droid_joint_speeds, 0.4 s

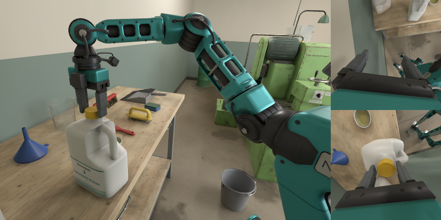R joints -16 135 0 76 -44 84 132, 416 -505 268, 1 0 -100, -62 78 -1, 57. L joints 159 19 -102 85 -38 83 4, 335 -12 477, 35 -29 -89, -86 -47 -18, 94. Torso joints 219. Camera 471 9 484, -46 -79 -40, -87 48 4

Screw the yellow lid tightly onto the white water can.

[-0.01, 0.01, 0.01, -0.03, 0.01, 0.03, -0.02, 0.40, 0.00, 0.00, 0.00, 0.00, 0.00, 0.00, 0.00, 0.00, 0.001]
